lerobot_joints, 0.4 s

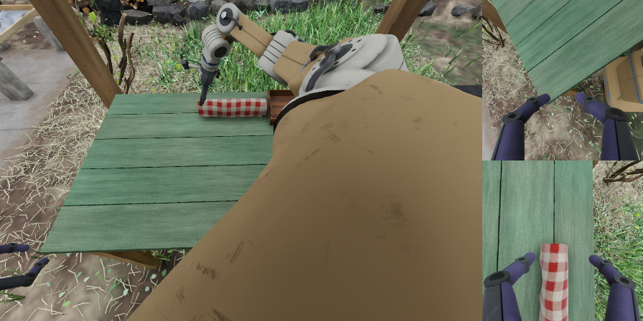R joints 46 52 -18 52 -70 -34 117, 501 -574 916, 42 -5 -91, 45 -85 25, 86, tips 0 -51 146, 0 51 147. L joints 80 26 -94 76 -48 1 134, 507 105 921, 22 -47 -86, -97 0 -25, 40, tips 0 29 146, 0 -28 147. Torso joints 568. Base. Head -62 56. Camera 53 -64 1425, 26 -48 -84, -88 -47 0
{"right_j1.pos": 46.0, "right_j2.pos": 51.8, "right_j3.pos": -17.8, "right_j4.pos": 51.9, "right_j5.pos": -69.8, "right_j6.pos": -34.1, "right_j7.pos": 117.4, "right_grip.pos": 68, "right_thumb_x.pos": 0.0, "right_thumb_y.pos": -51.4, "right_thumb_z.pos": 146.0, "right_index_x.pos": 0.0, "right_index_y.pos": 51.1, "right_index_z.pos": 146.8, "left_j1.pos": 79.5, "left_j2.pos": 25.9, "left_j3.pos": -94.5, "left_j4.pos": 76.0, "left_j5.pos": -48.4, "left_j6.pos": 1.4, "left_j7.pos": 134.5, "left_grip.pos": 32, "left_thumb_x.pos": 0.0, "left_thumb_y.pos": 28.7, "left_thumb_z.pos": 146.0, "left_index_x.pos": 0.0, "left_index_y.pos": -28.0, "left_index_z.pos": 146.7, "t1.pos": 568.1, "forward.pos": 0.0, "left.pos": 0.0, "turn_left.pos": 0.0, "pan.pos": -61.7, "tilt.pos": 56.5}

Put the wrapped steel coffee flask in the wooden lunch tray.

{"right_j1.pos": 46.7, "right_j2.pos": 51.3, "right_j3.pos": -18.2, "right_j4.pos": 51.1, "right_j5.pos": -69.5, "right_j6.pos": -34.4, "right_j7.pos": 117.0, "right_grip.pos": 68, "right_thumb_x.pos": 0.0, "right_thumb_y.pos": -51.6, "right_thumb_z.pos": 146.0, "right_index_x.pos": 0.0, "right_index_y.pos": 51.4, "right_index_z.pos": 146.8, "left_j1.pos": 79.5, "left_j2.pos": 25.6, "left_j3.pos": -94.7, "left_j4.pos": 74.8, "left_j5.pos": -48.2, "left_j6.pos": 2.1, "left_j7.pos": 134.0, "left_grip.pos": 32, "left_thumb_x.pos": 0.0, "left_thumb_y.pos": 29.0, "left_thumb_z.pos": 145.9, "left_index_x.pos": 0.0, "left_index_y.pos": -28.4, "left_index_z.pos": 146.6, "t1.pos": 568.1, "forward.pos": -86.3, "left.pos": -50.2, "turn_left.pos": 0.9, "pan.pos": -61.6, "tilt.pos": 56.5}
